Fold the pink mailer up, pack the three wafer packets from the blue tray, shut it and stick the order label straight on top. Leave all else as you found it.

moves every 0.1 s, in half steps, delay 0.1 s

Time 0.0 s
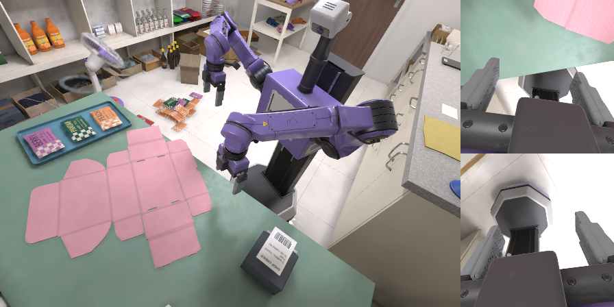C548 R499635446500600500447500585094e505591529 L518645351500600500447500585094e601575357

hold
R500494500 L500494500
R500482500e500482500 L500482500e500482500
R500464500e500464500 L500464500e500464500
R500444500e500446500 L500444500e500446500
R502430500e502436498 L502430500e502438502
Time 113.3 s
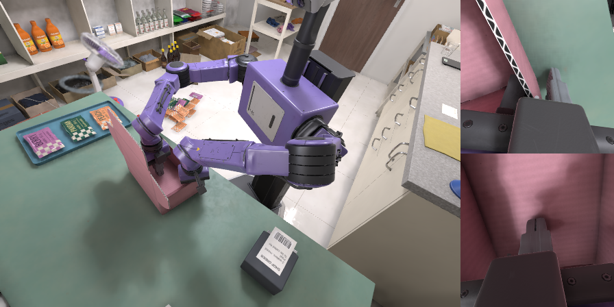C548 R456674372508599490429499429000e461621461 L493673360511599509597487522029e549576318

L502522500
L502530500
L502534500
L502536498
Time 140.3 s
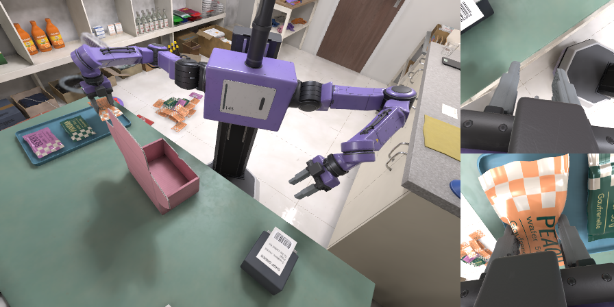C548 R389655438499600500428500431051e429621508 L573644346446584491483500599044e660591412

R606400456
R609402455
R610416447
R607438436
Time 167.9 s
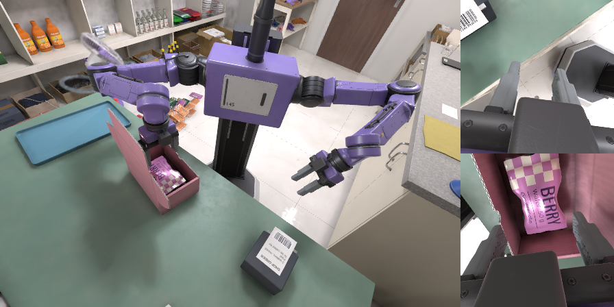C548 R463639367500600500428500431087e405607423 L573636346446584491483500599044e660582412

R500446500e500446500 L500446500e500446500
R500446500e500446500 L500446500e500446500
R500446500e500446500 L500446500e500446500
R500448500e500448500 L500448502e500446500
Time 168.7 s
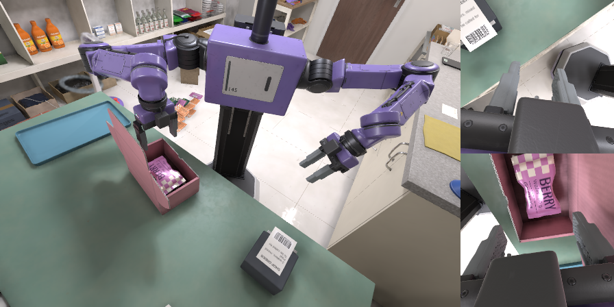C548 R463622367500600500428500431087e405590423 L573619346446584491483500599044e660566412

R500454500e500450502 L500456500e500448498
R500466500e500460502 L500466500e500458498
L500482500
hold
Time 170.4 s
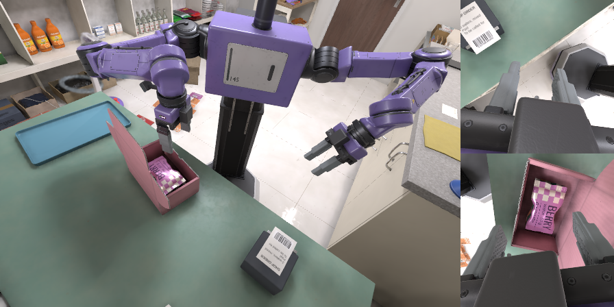C548 R478616362504600499467500406087e413588410 L573612346446584491483500599044e660558412

hold
hold
hold
hold
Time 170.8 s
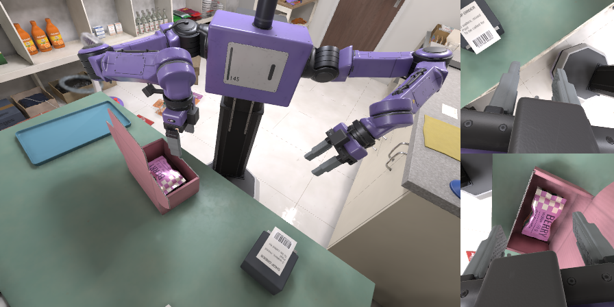C548 R482616361505600499476500403087e414588408 L573612346446584491483500599044e660558412

B500500499
B500500493
B500500480
B500500464
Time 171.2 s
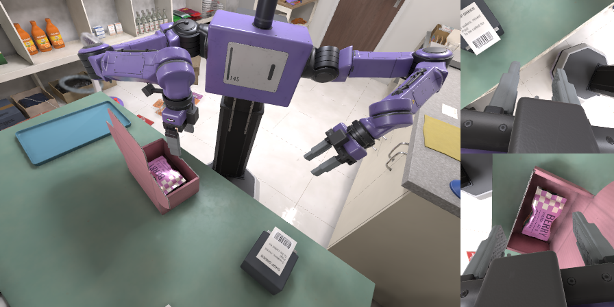C548 R480616362505600499474500403087e413588410 L571612345446584492485500599044e659558409

R496500501 B500500449
L494500501 B500500438
R496500501 B500500429
B500500422
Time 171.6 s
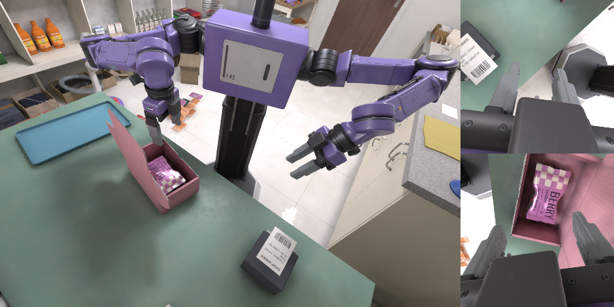C548 R467616370505600498462500408087e409588424 L555612342446584500499500600044e652558396

B500500419
L498498500 B500500418
B500500422
B500500428
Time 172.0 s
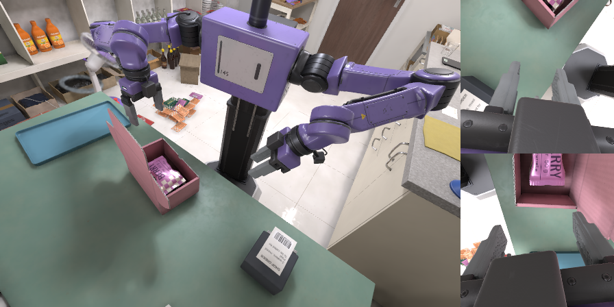C548 R446616390505600497440500420087e403588460 L524612341447584513523500597044e630558367

L502500500 B500500437
B500500449
B500500462
B500500478
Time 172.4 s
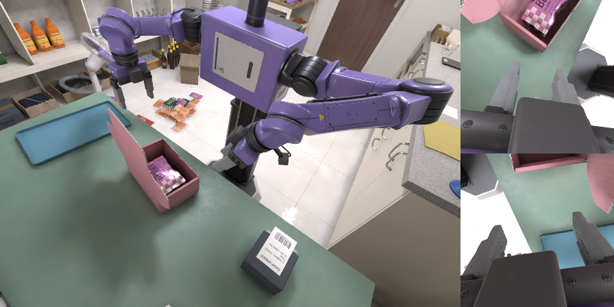C548 R437616403504600496430500429087e404588476 L508612344450584520536500593044e617558356

R502500498 L504500499
R503500496
hold
hold
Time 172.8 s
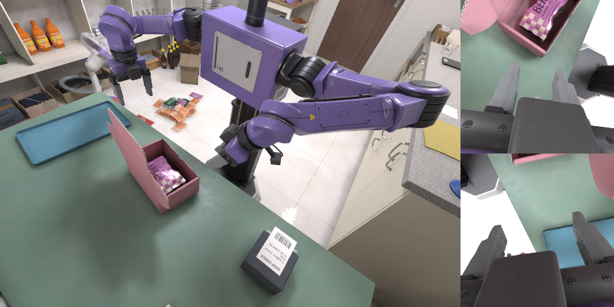C548 R436616405504600496428500431087e405588482 L505612344450584521539500592044e613558353

hold
hold
hold
Le505522495
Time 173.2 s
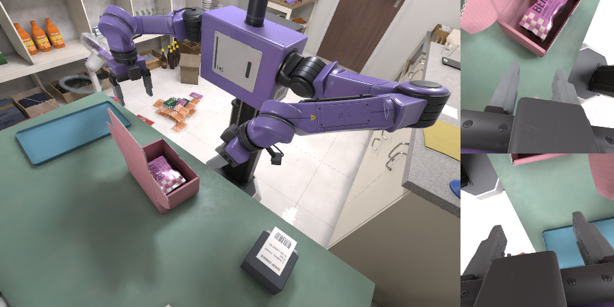C548 R436616405504600496428500431087e405588481 L505612344450584521539500592044e614558353

Le502544488
Le506556487
Le504554488
Le504548490
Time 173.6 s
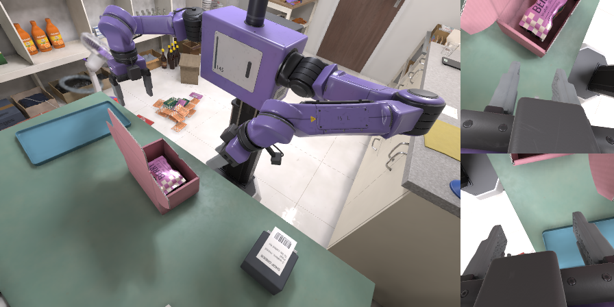C548 R436616405504600496428500431087e405588481 L505612344450584522539500592044e614563352

Le501542492
Le503536494
Le499536494
Le497536493
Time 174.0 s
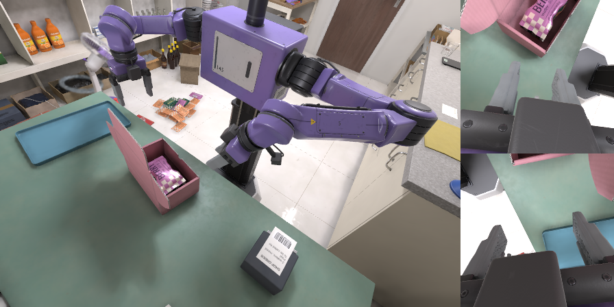C548 R436616405504600496428500431087e405588481 L505612344450584521539500592044e614569350

Le499536494
hold
Le499530496
Re500502500 Le496530497
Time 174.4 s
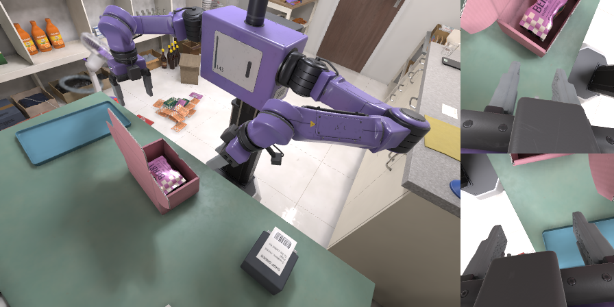C548 R436616405504600496428500431087e405588481 L505612344450584521539500592044e614575349

Re500500500 Le497536495
Re500498502 Le495534495
Re500498502 Le494534497
Re500500502 Le494536497
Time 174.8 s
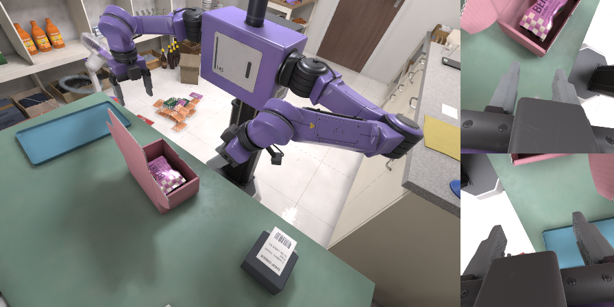C548 R436616405504600496428500431087e405588481 L505612344450584521539500592044e614579349

Le490536496
Le492542499
Le488548498
Le486542498
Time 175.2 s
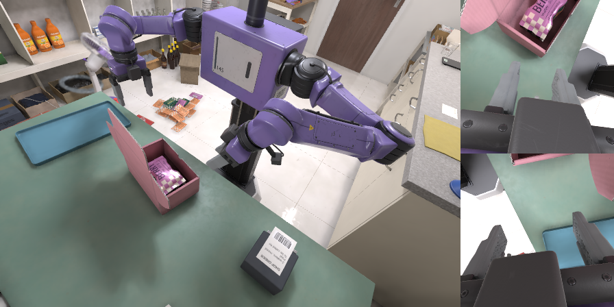C548 R436616405504600496428500431087e405588481 L505611344450584521539500592044e612586348

hold
hold
hold
hold
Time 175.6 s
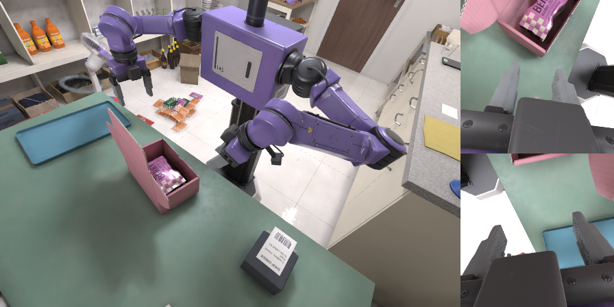C548 R436616405504600496428500431087e405588481 L505612344450584521539500592044e611590348

hold
R474502474500500500460 L471510469500516500486e459514479
R448504447500502500460 L441518440500530500500e415516460
R425508421500502500463 L413528411500544500500e379516448
R418512406 L399532399500548500500
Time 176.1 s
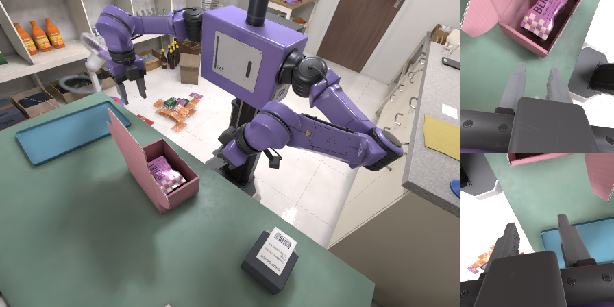C548 R432616401504600496428500431047e405589477 L501613340452584526546499589030e602592344

R426516405 L397534395498548500500
R439518413e515504433 L402534401498544502500
R458530433 L417538426498534502500
R475542453 L431546452498524502500
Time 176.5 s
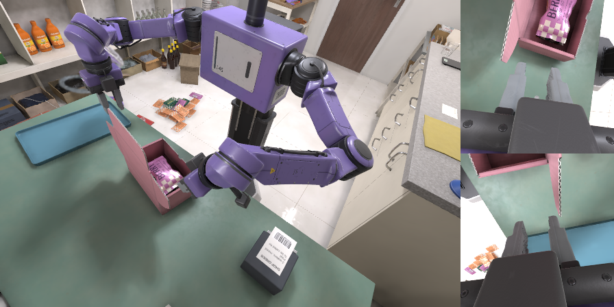C548 R421618387505600497427501431030e407590467 L486618324460584537567499574030e579593338

R488554474 L446556485498514502500
R496558487 L459558506
R501544496 L473546514
R502526498
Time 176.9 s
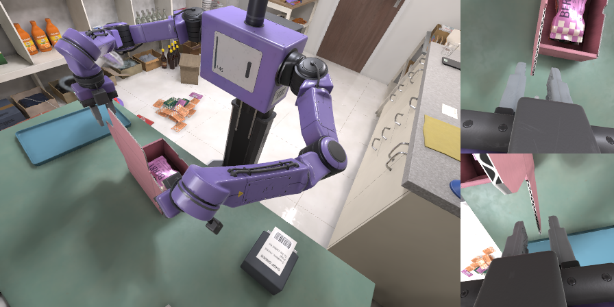C548 R419625383504600497427501431030e408593465 L478625320463584540573499569030e571595338

L495512505
hold
hold
hold
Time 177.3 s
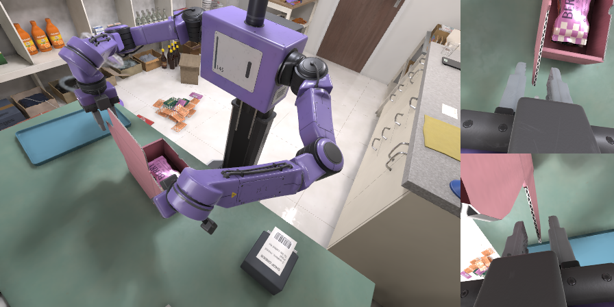C548 R419628382504600496427500431030e409595465 L476628322462584540573500568030e570596339

R500500502500500500470 L500500500500500500470
hold
R500500500
hold
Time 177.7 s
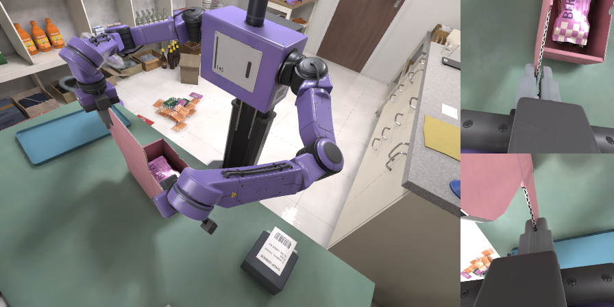C548 R419628382504600496427500431002e409595465 L476628322462584540573500569002e570596339

R500500500500504500500 L500500500500498500500
R502500500500516500500e500502502 L501498504500484500500e518512503
R506500503500532500500 L503500507500470500500
R508500501500544500500 L503500509500456500500
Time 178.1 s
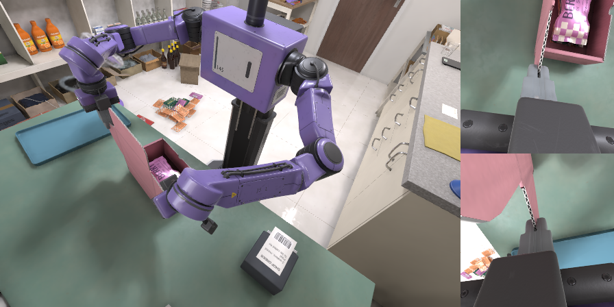C548 R419628383504600496426500433002e409595465 L476628322462584539572500570002e570597339

R512500502500550500500 L502500511500450500500
R512500500500552500500e497492504 L500500512500448500500
R512500498500554500500 L500500514500448500500
R513500496500554500500 L497500516500448500500
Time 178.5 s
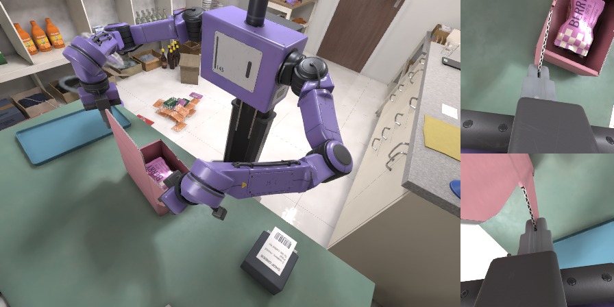C548 R421628383503600495413500452002e408593466 L477628323454584529553500585002e578598339

R513500494500554500500 L496500515500448500500
R513500492500554500500 L493500517500448500500e532500505
R514500490500554500500e502492490 L491500517500448500500
R514500488500554500500 L489500518500448500500
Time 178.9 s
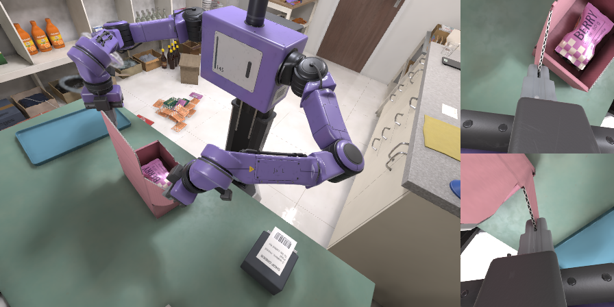C548 R423628382501600495402500481002e408591466 L477628325447584514524500597002e586597340

R516500488500554500500 L487500516500448500500
R514500486500554500500 L485500518500448500500
R515500484500554500500 L485500518500448500500
R517500482500552500500e505490481 L485500520500448500500
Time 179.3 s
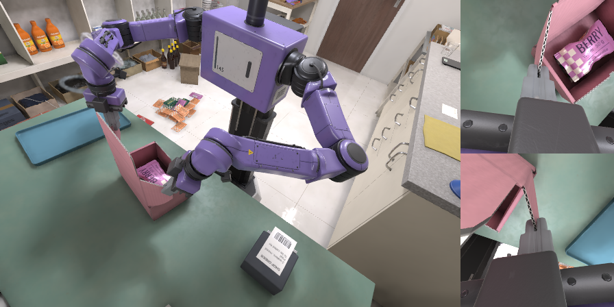C548 R425628381499600495400500509002e408589464 L475628328445584498497500600002e587596340

R519500483498552500500 L485500520500448500500e478500497
R521500483498552500500 L484500522500448500500
R523500485498552500500 L486500524500448500500
R523500483500554500500 L486500524500448500500
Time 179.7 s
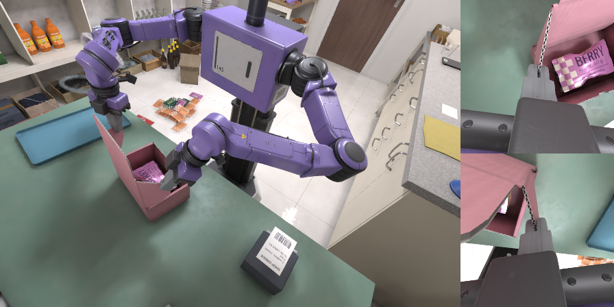C548 R428628378498600495407500536002e409587461 L473628331448584483469500595002e584596339

R523500483500554500500 L486500526500450500500
R523500483500554500500 L486500524500450500500e448498496
R523502483498552502500 L484500526498450500500e444500497
R523502483495550503500e507490483 L486502526497450504500e443502499
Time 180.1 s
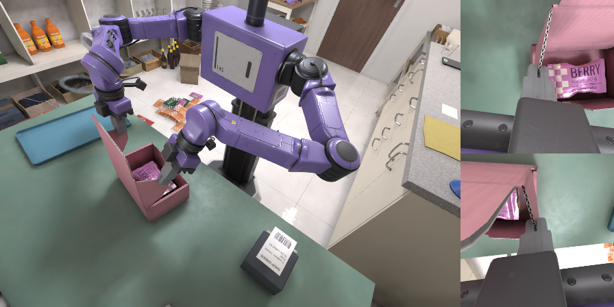C548 R431628376497600496421500561002e410583458 L471628334455584470444500583002e577595338

R525506486491550505500e506494487 L488506526495450507500e445502501
R526510492486542510500e501500496 L494512527490458513500e465508503
R528516500479534517500 L502518527485466520500e483518505
R527524510474522526500 L512526526478480527500
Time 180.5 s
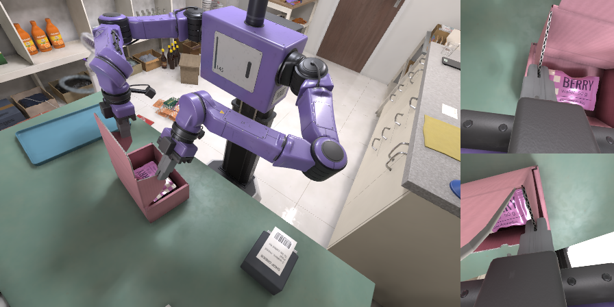C548 R435629374492599493439500579002e410583456 L469629338461580456425500566002e570596339

R527530519469510531500 L520532526473490532500
R525536524468500535500 L527536522468502533500
R522538528468492537500e491524531 L529538519466508533500
R518540527472486538500e494530527 L530540515463514531500
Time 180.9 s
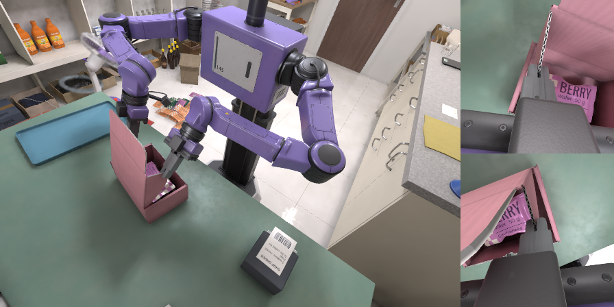C548 R438633376477595480443503582002e409584460 L471633342453568444421496561002e574600340

R516538527474482536500e496534526 L528538513463518527500
R511528520483486528500 L521528509473514518500
L513516506
hold
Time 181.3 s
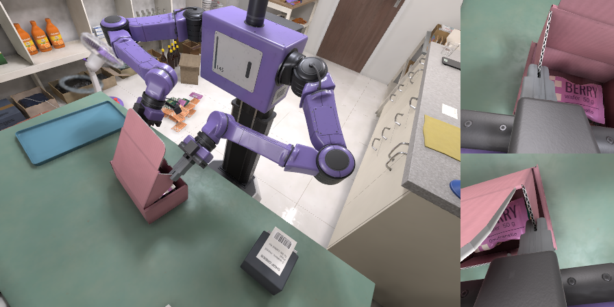C548 R441639380461585464436503577002e408589464 L476639344438547437428497569002e585604342

hold
hold
hold
R500500502500500500540
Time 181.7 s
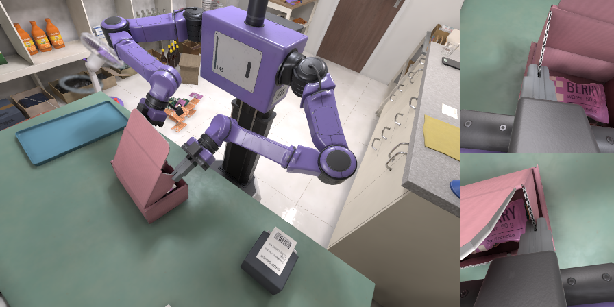C548 R441639381460584463435502576002e408589464 L476639344437545437428497569002e585604342

R500500502500500500540
R500500500498500500540
R500500500498500500540
R500500500500500500534
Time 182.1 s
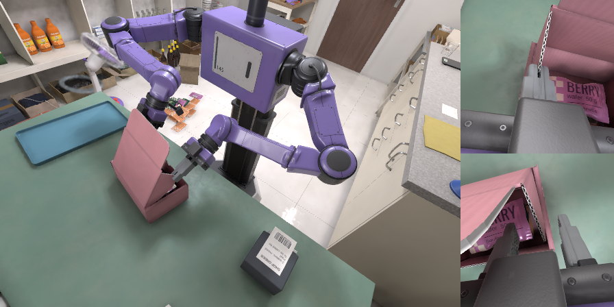C548 R441639381460584463435503576068e408589464 L476639344437545437428497569002e585604342

hold
R502494502
R512466514502496500500
R522436528504490501500
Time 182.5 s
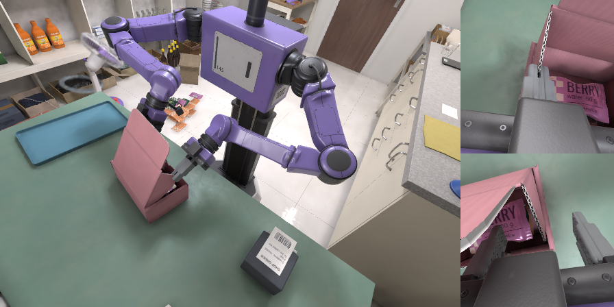C548 R441639381460584463435502576087e408589464 L476639344437546437428497569002e585604342

R519418535508478499500e487458528
R508416538512468500500e487466541
R494422536518458499500 Le502506502
R488426535520454499500
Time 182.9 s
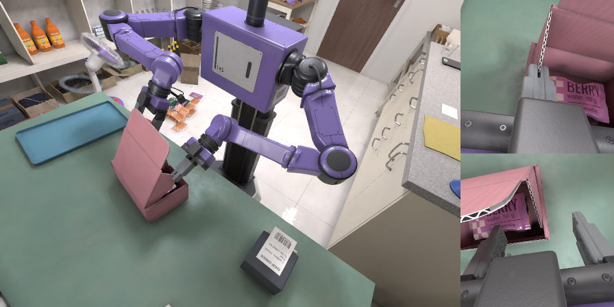C548 R444629385463585462429500570087e407584467 L476639344437546437428497570002e585604342

R487428528520452499500
R489430520520452499500
R489432506520452499500
R489434490520452499500
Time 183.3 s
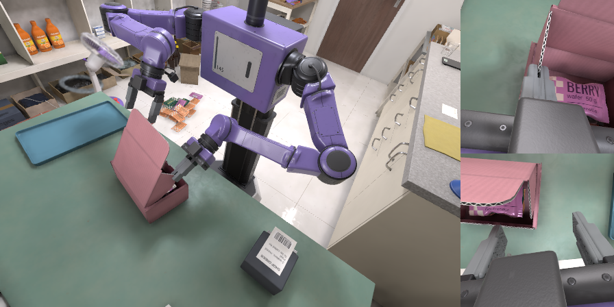C548 R442618390473589463414494551087e405580474 L476639344437546437428497569002e585605342

R491436470520452499500
R493438456520452499500e509480455
R494440446520450499500e513482441
R495442442518452499500e516484436
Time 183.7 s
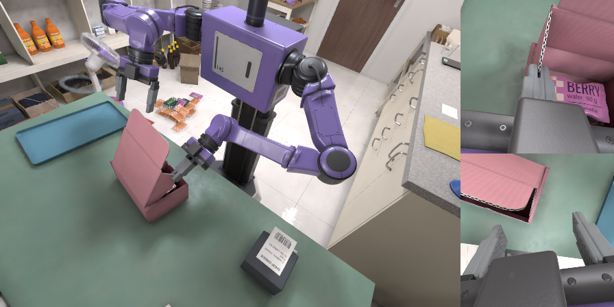C548 R441608387482593467404490526087e405576473 L476639344437546437428497570002e585605342

R498448437518452499500e522482428
R502456434518452501500e527484421
R512470427518452501500
R520480422518452501500
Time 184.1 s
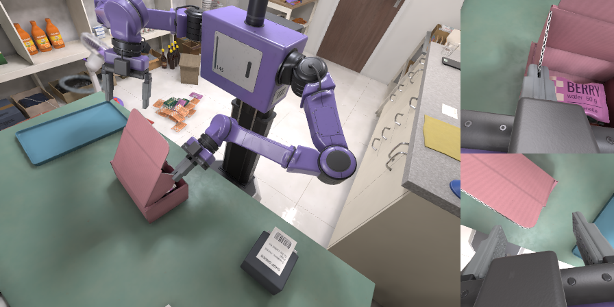C548 R440599376490596475401489497087e409573459 L476639344437546437428497570002e585605342

R530490416518452499500
R534498412518452499500e559496398
R537502411518452499500e570500394
R537506409518452501500
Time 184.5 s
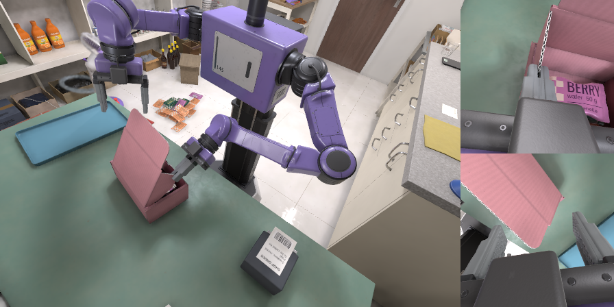C548 R445598364496599483405492471087e418571444 L476639344437546437428497570002e585605342

R538514413518452501500
R538524417518452501500
R538546425518452501500
R538564437516454501500e589530425
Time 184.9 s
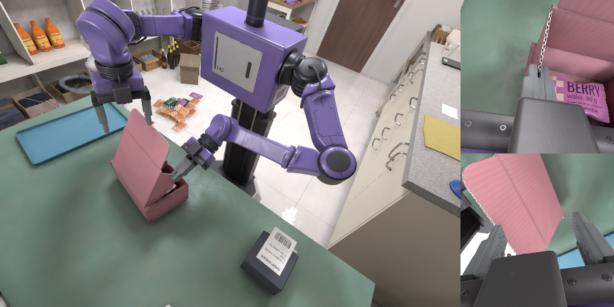C548 R450599352500600492414496449087e428571433 L476639344437546437428497570002e585605342

R542572468512466500500
R543568499
R539566522507492497500
R534568530507498493500
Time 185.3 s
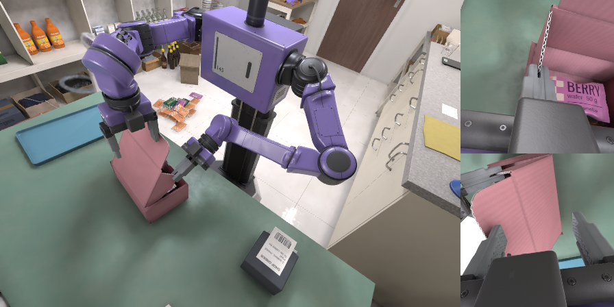C548 R457609346501600500426501432087e437576425 L476639344437545437428497570002e586605342

R525576524512500488500e491544507
R514582514515500484500e502548498
R502584502520500479500e520548491
R493578495520502479500e531542483
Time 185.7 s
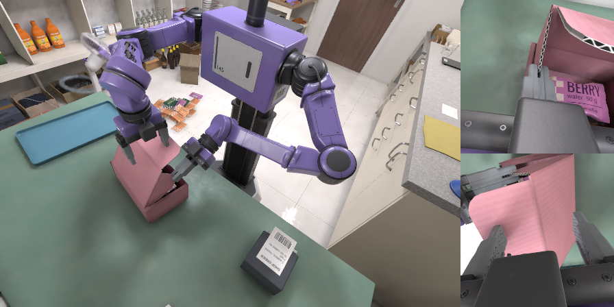C548 R461620349508599507427510432088e437583425 L476639344437545437428497570002e585605342

R493548495510502489500e518526489
R498512500497502504500
R503478505487500516500
R505460507483500520500
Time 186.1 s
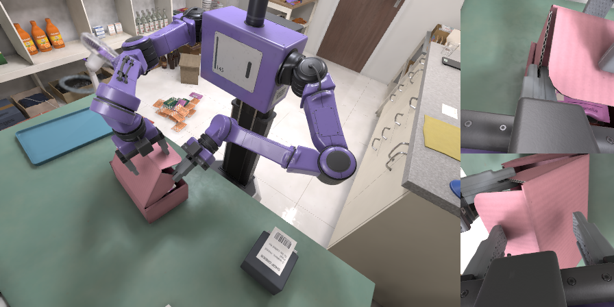C548 R461626349513598512428518433087e438585424 L476639344437545437428497570002e585605342

R505466507485500516500
hold
R502492502
hold
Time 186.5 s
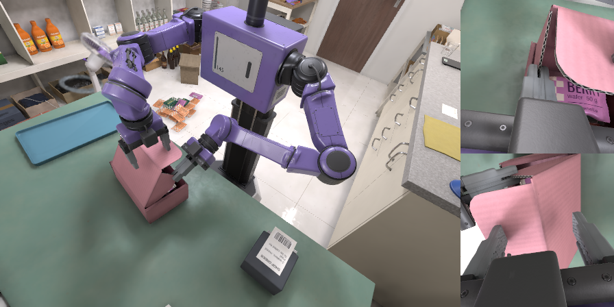C548 R461621350506600506427508432087e436583426 L476639344437545437428497569002e585605342

hold
hold
R500500500 L500500500500500500540
L500500500500500500540
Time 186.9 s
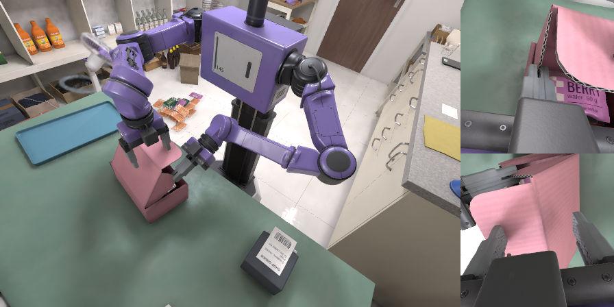C548 R461621350506600505427507432087e435583426 L476639344437545437428497569002e585605342

L500500500500500500537
hold
L504498503500502500500
L525492518501510496500
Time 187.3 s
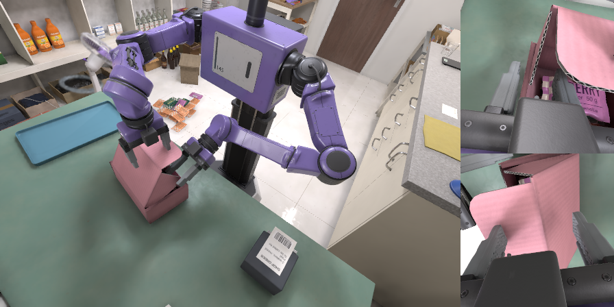C548 R461621350506600505427508432087e435583426 L476639344437545437428497570044e585605342

L548490530499518492500
L559500509500530488500
L554514478499540484500
L538518451499546482500
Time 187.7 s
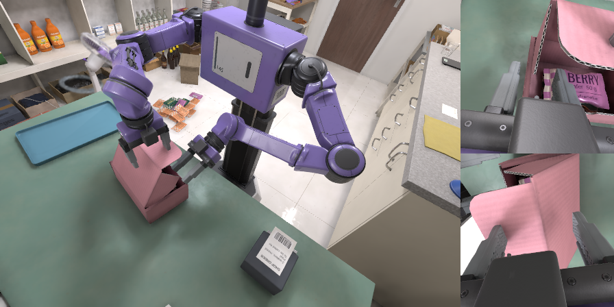C548 R461621350506600505427508432087e435583426 L481639347434547441433500575044e592601342

L525516443499550480500
L516508448499550480500
L511504457499550480500
L505502466499550482500
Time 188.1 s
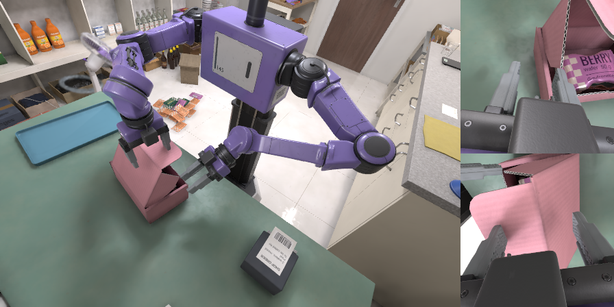C548 R461621350506600505427508432087e435583426 L486641340427554458454506588044e606591345

L502504476499550482500
L495504483499550482500
L491504491499550482500
L489504494499550480500
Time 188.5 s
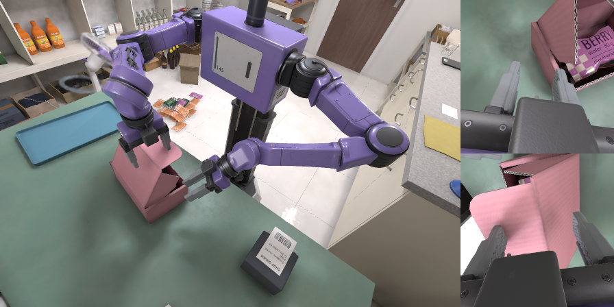C548 R461621350506600505427508432087e435583426 L487642335425563480482510598044e608584346

L490506496499550480500
L490506498499550480500
L492506499499550480500e464494484
L492506501499552482500
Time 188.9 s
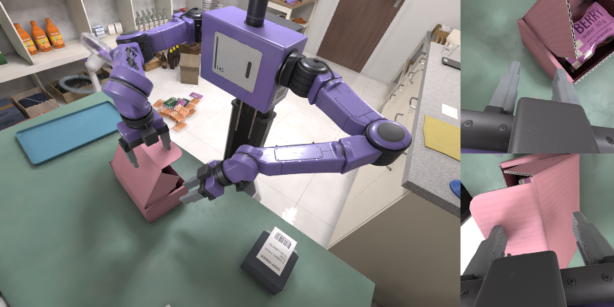C548 R461621350506600505427508432087e435583426 L485643334429571498509511599044e604581343

L492506501499552482500
L489508502499552482500
L487510506499552480500
L482516509499550480500
